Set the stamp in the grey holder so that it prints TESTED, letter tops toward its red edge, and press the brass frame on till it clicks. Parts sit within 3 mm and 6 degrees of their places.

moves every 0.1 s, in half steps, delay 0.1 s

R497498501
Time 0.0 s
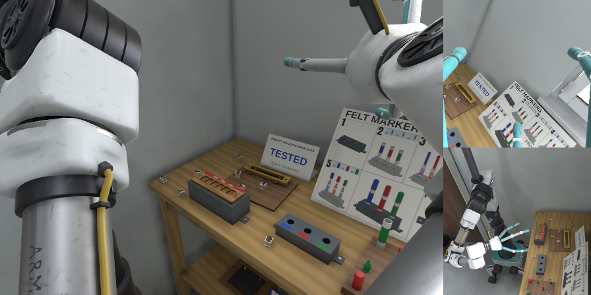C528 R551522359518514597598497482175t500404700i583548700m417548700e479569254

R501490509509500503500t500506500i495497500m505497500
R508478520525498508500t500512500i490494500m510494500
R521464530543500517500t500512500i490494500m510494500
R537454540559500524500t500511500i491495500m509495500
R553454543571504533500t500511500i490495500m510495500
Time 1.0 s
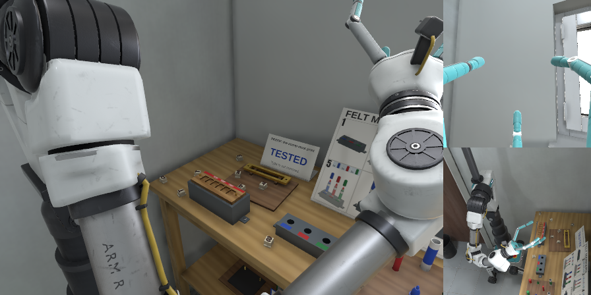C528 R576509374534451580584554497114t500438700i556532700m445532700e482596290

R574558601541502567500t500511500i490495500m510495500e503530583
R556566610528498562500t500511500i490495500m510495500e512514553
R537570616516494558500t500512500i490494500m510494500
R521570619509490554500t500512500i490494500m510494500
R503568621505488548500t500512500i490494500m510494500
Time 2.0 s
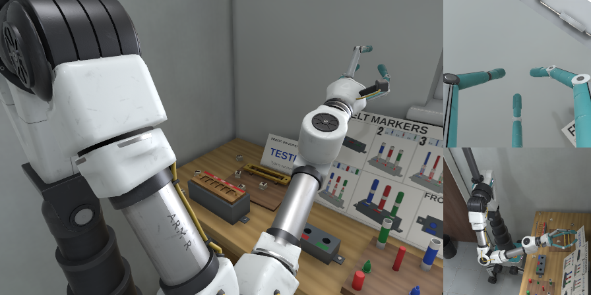C528 R585540428557475578518597518043t500472700i524514700m476514700e502592299

R438550616484478528500t500511497i489493496m511493496
R428548613485478527500t500502499i498499499m502499499
R420546606483476524500t500508498i491495497m509495497
R413544601482474523500t500495502i504503502m496503502
R408542598478474520500e571452539
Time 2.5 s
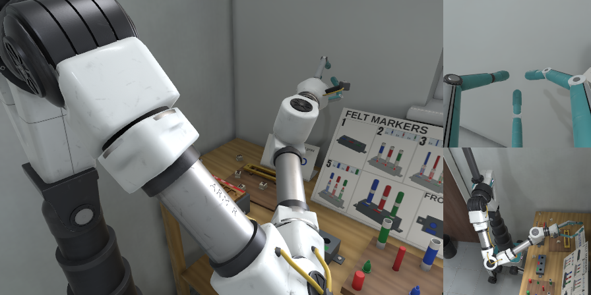C528 R569553454546495589496600508027t500480698i517510697m483510697e521582305

R401540593477474518500i505503502
R395538587478472516500t500499500
R388536580477472513500m499500500
R385538573475470513500
R380538567473470510500
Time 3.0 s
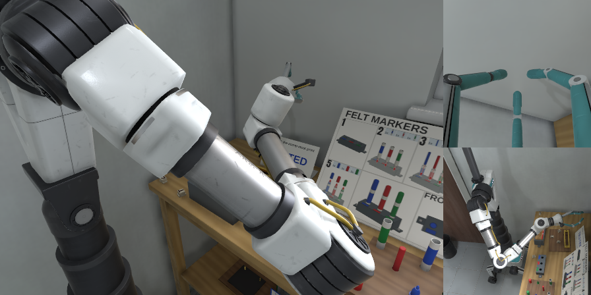C528 R545564474526515595484598489038t500475700i521513699m478513699e533573318

R377538558474470508500e539460560
R373538550473468506500e534462562
R371538543472468503500
R370540534470466502500
R367542525468466500500
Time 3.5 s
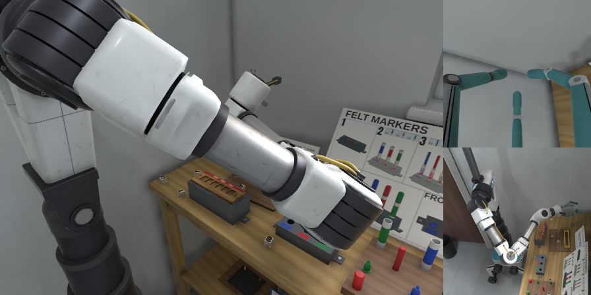C528 R515574485502535594485593465038t500475700i521513699m478513699e540565333

R366544514467466497500
R366546503464464494500
R368548491463462492500e517446575
R372550478462460487500
R374554466461460485500
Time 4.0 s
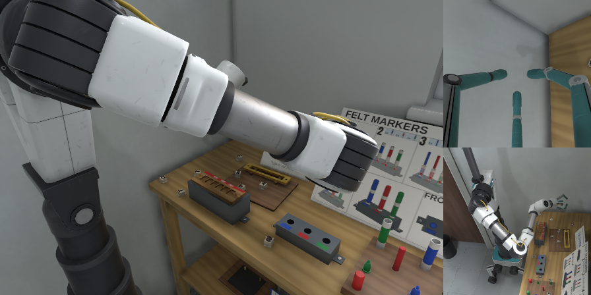C528 R484587484480559578503580440038t500475700i521513699m478513699e544555350

R383556452460460482500
R390560439457458477500
R405560426455456472500
R416560412451454469500e486440584
R437560399451454464500
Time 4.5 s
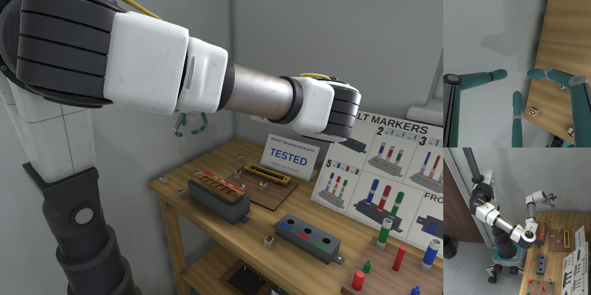C528 R460603468473584546538554425038t500475700i521513699m478513699e543542369

R456560388448454459500
R479550387451454456500
R499540392453458457500
R511528411462466464500
R512516439473478474500
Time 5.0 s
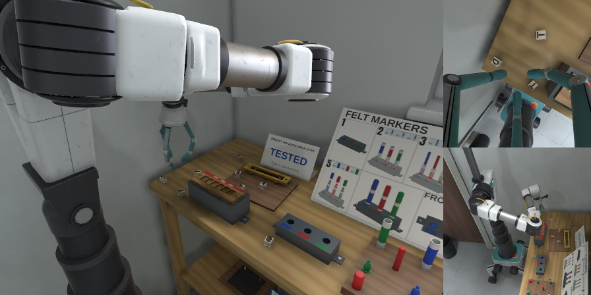C528 R458615441494600507573509432038t500475700i521513699m478513699e537530385

R507506467484488484500
hold
hold
hold
hold
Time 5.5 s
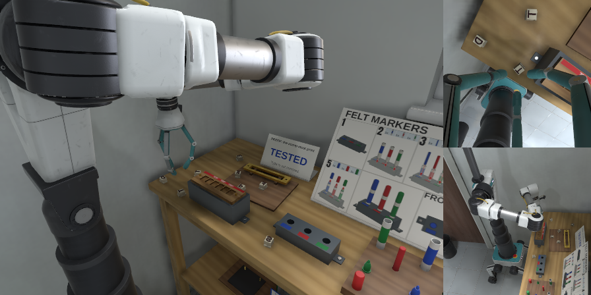C528 R459616436500600500577500436038t500475700i521513699m478513699e535528388

hold
hold
R494498500
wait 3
R498504499
R498530499500498500500
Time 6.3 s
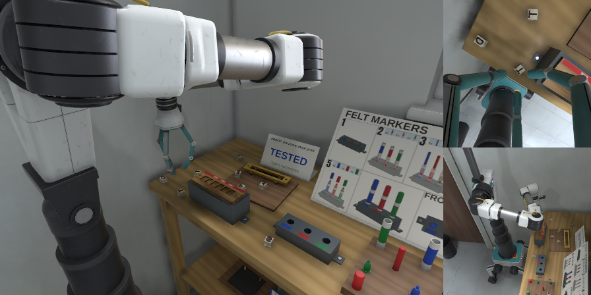C528 R459616436500600500577500436038t500475700i521513699m478513699e535528388

R496558499
R496566499
R496556499
R498532499
R496514499
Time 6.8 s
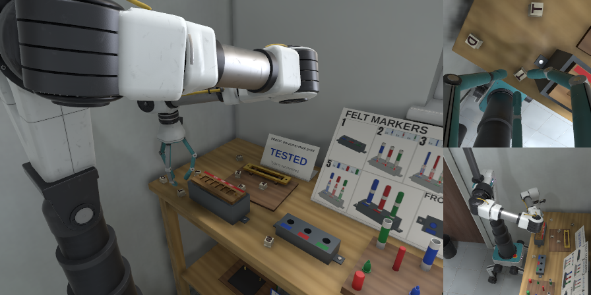C528 R459628436500600500577500436038t500475700i521513699m478513699e533535387

hold
R498500499
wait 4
R498498499
hold
hold
R498510499
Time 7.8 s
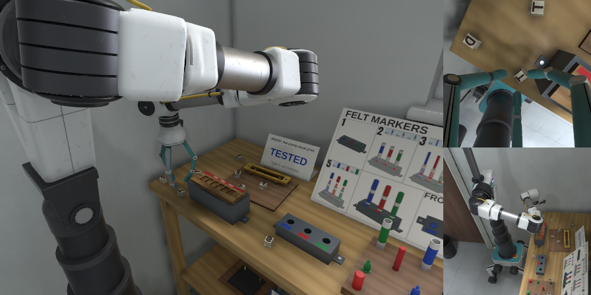C528 R459629436500600500577500436038t500475700i521513699m478513699e534535387

R497522501
R497532501
R497534501
R498530499
R496524499
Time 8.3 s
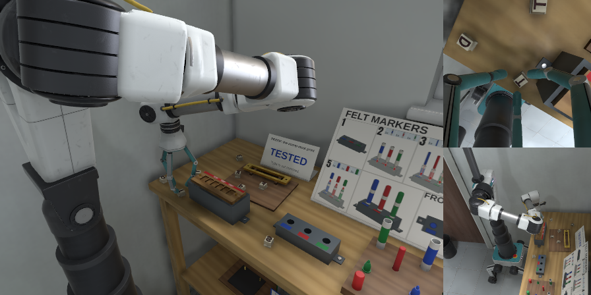C528 R459635436500600500577500436038t500475700i521513699m478513699e532539387

R498516499
Rt500503500i498498500m502499500
R497504501t500509500i493496500m507496500
Rt500512500i490494500m510494500
Rt500510500i490494500m510494500
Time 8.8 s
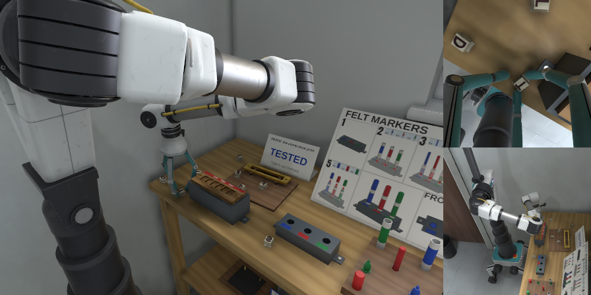C528 R459637436500600500577500436023t500483700i516509700m484509700e532540387

Rt500502499i496498499m504498499
Rt500503497i492496496m508496496
Rt500506496i487495494m513494494
hold
hold
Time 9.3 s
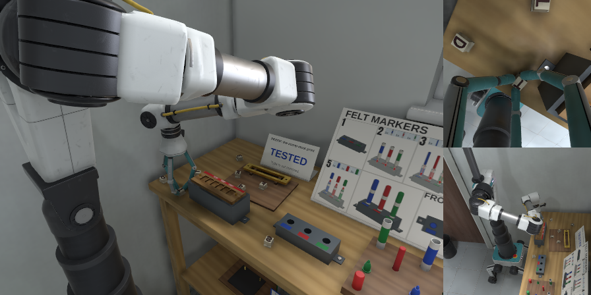C528 R459638436500600500577500436014t500490696i514504698m485506699e532540387

hold
R498496499
R498490499
R498480499
R498470499t500502500
R498460499
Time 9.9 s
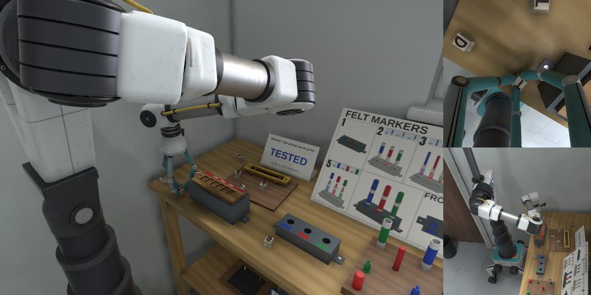C528 R459635436500600500577500436014t500490696i514504698m485506699e533539387

R498450499
R498438499500504500500t500503499
R507420498498526499500
R515406492496552499500m513496496
R525420489494576498500
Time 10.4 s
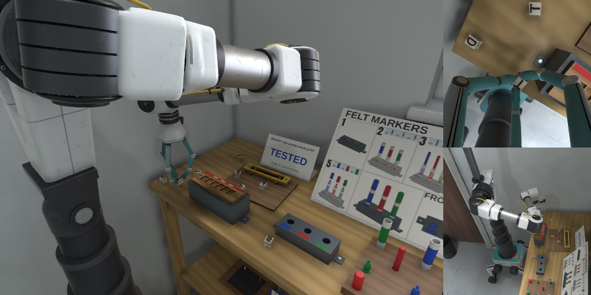C528 R460622436500600500571500430014t500490697i514504698m485506699e536531386

R528444486492588497500
R532468486493596496500
R532478486494598494500
R532486486494600494500
R530488485494598492500
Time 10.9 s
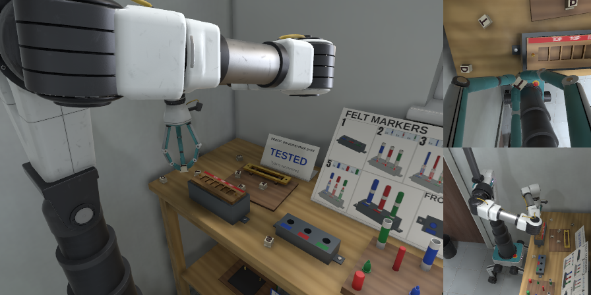C528 R467612432501600495508495400014t500490697i514504698m485506699e540530381

R532492486494598492500
R532494486495598490500i488498496
R532494487496598488500
R532496486494598487500
R530496487496598488500
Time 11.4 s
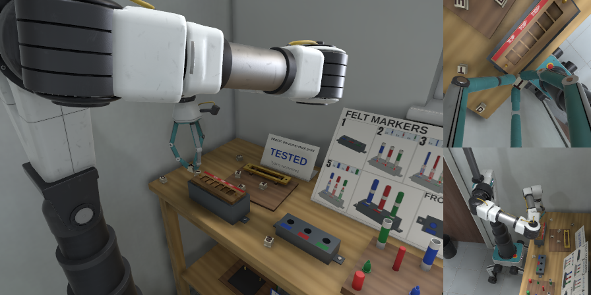C528 R475610429502599490436494423014t500490697i514504698m485506699e543533376

R532498486496600486500
R532498486497598484500
R532500486497598484500
R532500487497598484500
R532502486498598482500
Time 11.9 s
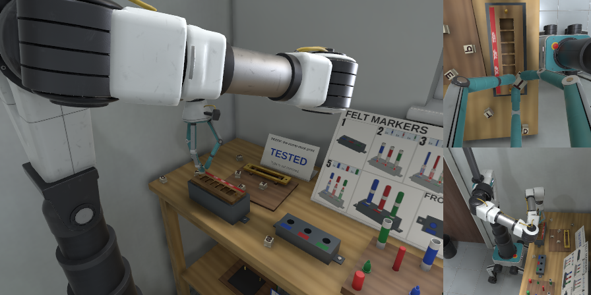C528 R483610425503599485401502490014t500490697i514504698m485506699e545535370

R532502486498598480500m513497495
R530504487498594480500
R523510489497574484500
R513514492497550491500i487498496
R506510496499524496500m512496496
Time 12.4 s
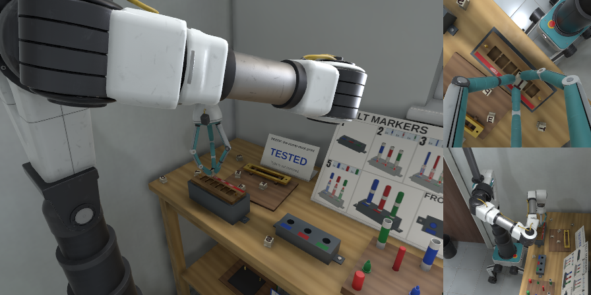C528 R490612422505598480418515555014t500491697i514504698m486506698e546538366

R503504499501510498500i487499496
hold
hold
hold
R493508502502498501500
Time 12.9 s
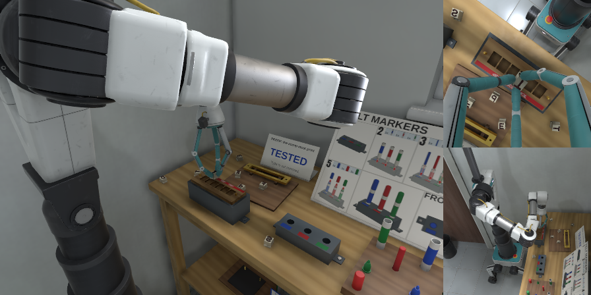C528 R491613422504598480422516561014t500491697i514505698m485506698e546538366

R492516504503498503500
R493522502
R496522501
R496516499
R497512501
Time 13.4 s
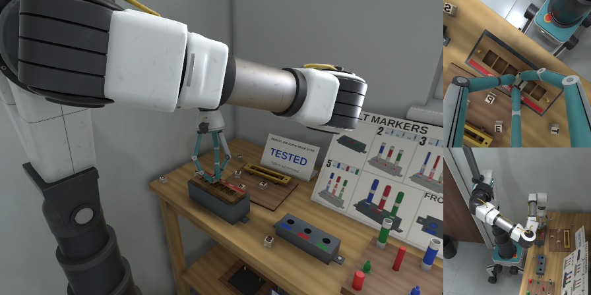C528 R490617422503598481421514560014t500491697i514505698m485506698e545541365

R497506503
R497506503
R497504503
R497504503502500501500
R497504501508498503500
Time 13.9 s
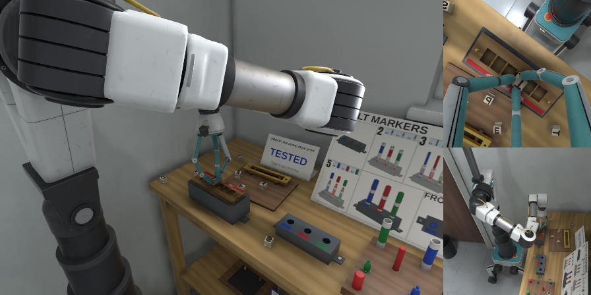C528 R490619423503598481421514560014t500491697i514505698m485506698e545542365

R499506496516498503500
R501506490528498505500i486499496
R503506486533498507500
R502504488525498506500
Rt500502499i490499497m509497497
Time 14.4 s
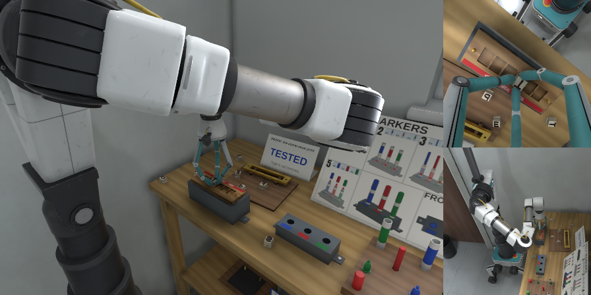C528 R490621422499600500420499560014t500491697i514505698m485506698e549544352

R496500501504500501500t500501500i497499499m503499499
R496498501t500499500i501500500m501500500
Rt500498500i501500500m499501500
Rt500498500i502501500m499501500
Rt500497500i502501500m498501500
Rt500493501i504503500m496503500
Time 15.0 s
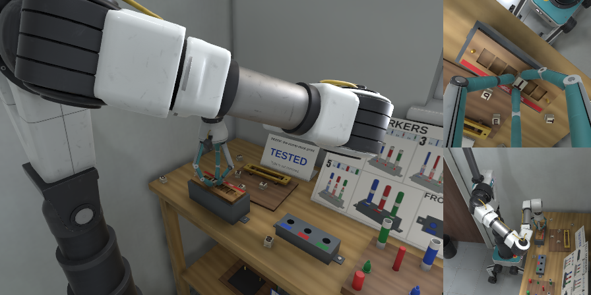C528 R490621422498600501420498560019t500488697i517506698m483507698e549544350

Rt500492502i503504501m496503501
Rt500492502i502504501m498503501
Ri501503501
Rt500497501i501502500
hold
hold
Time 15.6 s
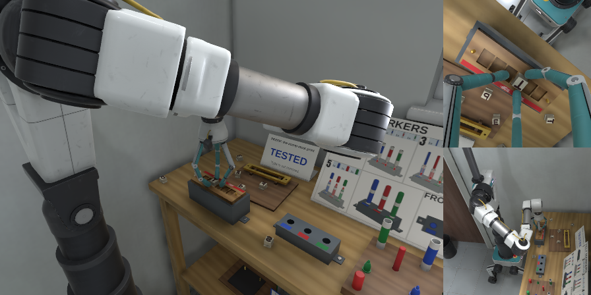C528 R490621422498600501420498560033t500477700i520511699m480511699e549544350

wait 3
R497488501
R497478501e506482500
R497464501
R499456497499498497500
R504458489496482494500
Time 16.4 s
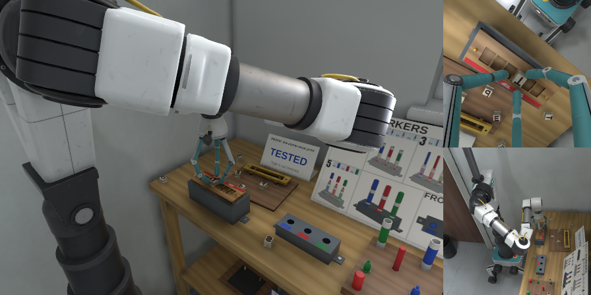C528 R490615422498600501420498560033t500477700i520511699m480511699e550541351

R513466479492464487500
R525482464486440480500
R532494454477422475500
R535502446470412475500
R538506445466410476500
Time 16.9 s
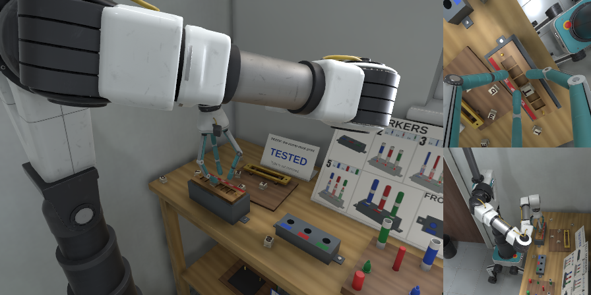C528 R497612413514599492403515516033t500477700i520511699m480511699e551534355

R538508445460410480500e501444534
R538510443456412481500e499438542
R539510446451414483500e495424553
R540514444448416487500e490438549
R539514446442418489500e486456548
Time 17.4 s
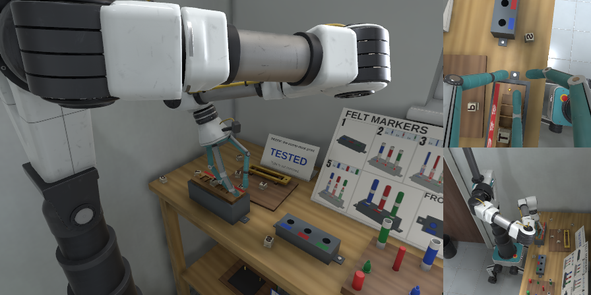C528 R509614400538589477419521445033t500477700i520511699m480511699e550520365

R540516444439422492500e485478539
R540520444434424495500
R540526444431428498500
R539540446429432499500
R536552449432440500500
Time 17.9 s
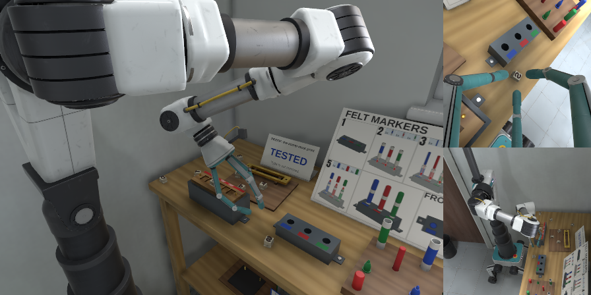C528 R520619386559572464465482408033t500477700i520511699m480511699e546519375

R525554464451458500500
R511546480475478500500
R500528494
R498512499
R498502499500500500500
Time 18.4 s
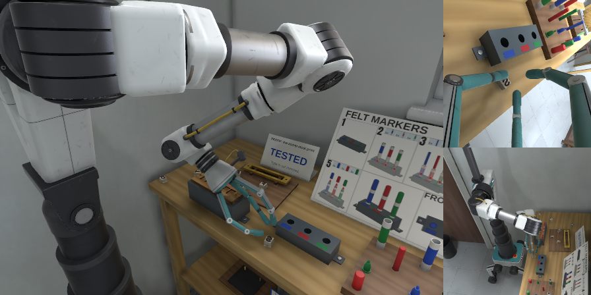C528 R524627381566564461483462409033t500477700i520511699m480511699e542525379

hold
hold
R496512499500498500500
R497526497
R500534494
R506532494
